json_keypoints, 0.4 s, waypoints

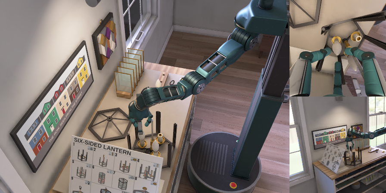R 476 456 1029, -5 0 -100, -98 21 5, 42, tips 0 -29 153, 25 15 152, -25 15 152. Base. Camera 174 1265 2116, 23 -66 -71, -95 -30 -3
{"arm": {"points": [482.4, 455.8, 1149.3, 506.5, 450.0, 1027.8, 445.9, 462.7, 1031.0], "thumb": [0.0, -29.2, 152.8], "index": [25.4, 14.7, 152.5], "middle": [-25.3, 14.6, 152.4]}, "base": [0.0, 0.0, 0.000]}

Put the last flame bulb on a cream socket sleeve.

{"arm": {"points": [492.6, 404.4, 1198.1, 515.0, 399.7, 1076.3, 454.7, 413.6, 1080.4], "thumb": [0.0, -28.5, 152.8], "index": [25.5, 14.8, 152.4], "middle": [-25.3, 14.2, 152.4]}}
